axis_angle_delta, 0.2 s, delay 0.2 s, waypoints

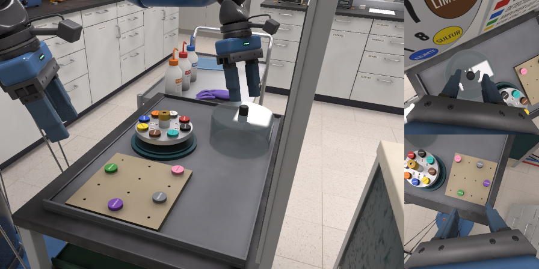R 355 -295 155, 33 6 -94, 18 -98 0, 60. L 673 -72 138, 22 -27 -94, -78 -63 0, 48. Base. Camera 591 -760 417, -1 87 -50, 100 5 6

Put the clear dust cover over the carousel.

right position: 0.1 0.0 0.0; rotation: -0.37 -0.02 0.93 0.3
left position: 0.2 0.0 -1.2
base: 0.0 0.0 0.0
